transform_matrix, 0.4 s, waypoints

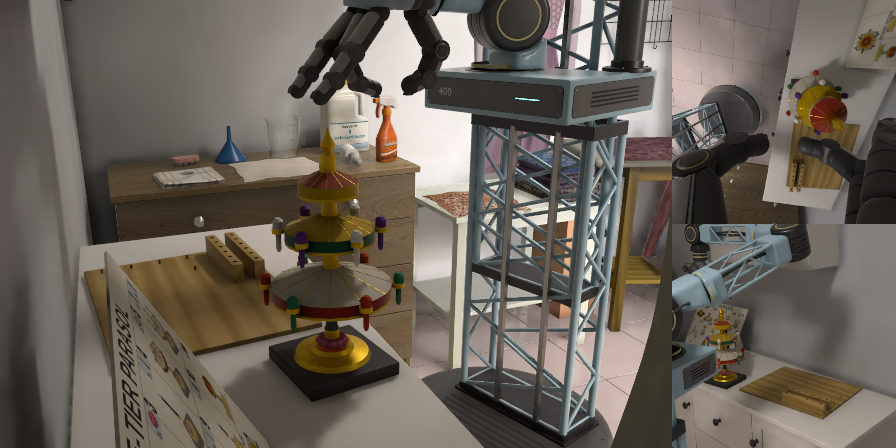R 597 238 1185, 0 1 -100, 98 -18 0, 33, tips 0 -30 158, 30 121 160, 0 27 160, -30 124 157. Base. Camera 1204 898 1283, -58 -76 -30, -79 61 -2
matrix: 0.179 0.984 -0.002 0.597 0.984 -0.179 0.006 0.238 0.006 -0.003 -1.000 1.185; gripper: 0.033; thumb: 0.000 -0.030 0.158; index: 0.030 0.121 0.160; middle: 0.000 0.027 0.160; ring: -0.030 0.124 0.157
base: 0.000 0.000 0.000

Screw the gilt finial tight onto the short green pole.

done
